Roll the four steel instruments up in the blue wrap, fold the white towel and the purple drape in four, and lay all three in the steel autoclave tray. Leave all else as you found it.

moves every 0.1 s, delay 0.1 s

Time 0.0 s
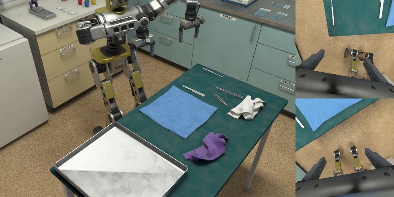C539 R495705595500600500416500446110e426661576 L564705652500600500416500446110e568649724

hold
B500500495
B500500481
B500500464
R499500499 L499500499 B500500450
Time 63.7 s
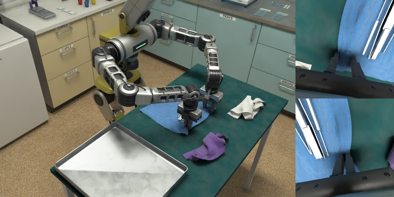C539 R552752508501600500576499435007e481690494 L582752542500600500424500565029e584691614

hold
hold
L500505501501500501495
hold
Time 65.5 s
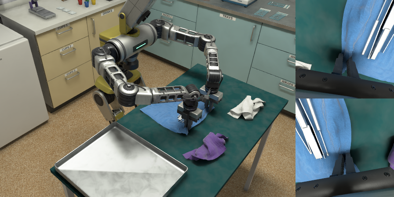C539 R552752508500600500576499435007e481690494 L582752542500600500424500564011e584691613

L500504501500500501497
hold
hold
L500505500
L500505500501500500497
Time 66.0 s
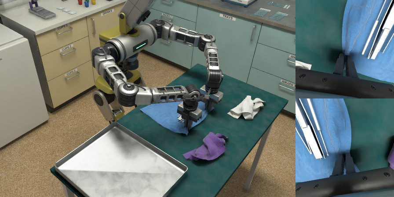C539 R552752508500600500576499435007e481690494 L582752542500600500424500565007e584691614

hold
L500505501501500500505
hold
L500504501500500500497
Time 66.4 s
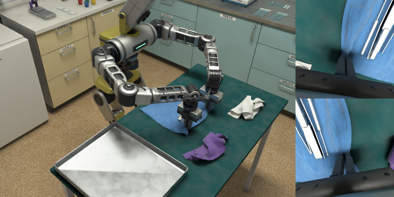C539 R552752508500600500576499435007e481690494 L582752542500600500424500565004e584691614

hold
L500505500
hold
hold
L500505500501500501504
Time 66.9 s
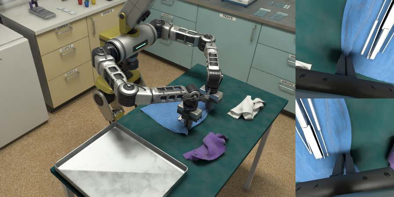C539 R552752508500600500576499435007e481690494 L582752542500600500424500564002e584691614

hold
L500504500
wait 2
R497500501500499499500 L498501502499501499500
R496496502499499498500 L496497503498501498500
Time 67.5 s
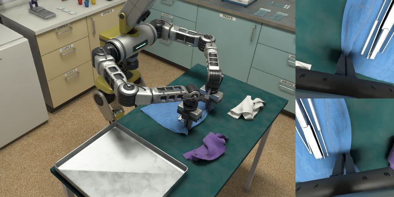C539 R552752508501600500576499435007e481690493 L582752542500600500424500565002e584691614

R497493502498500498497 L496493504498500497500
R497491502 L497491504498500497500
R496492502499500498500 L496492504498500498500
R496492503498500498500 L496493503498500498500
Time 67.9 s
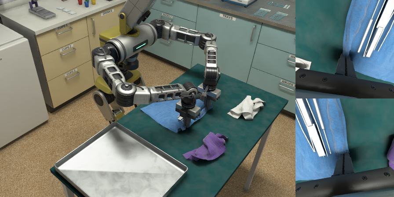C539 R550749509503600498576496435002e478689492 L580750544504600497424505565002e586689618

R496493503497500497497 L496493504498500497500
R495494504497500496500 L495493505497500496500
R494494504496500495500 L494494505496500495500
R494494504496500495504 L495495505496500495500
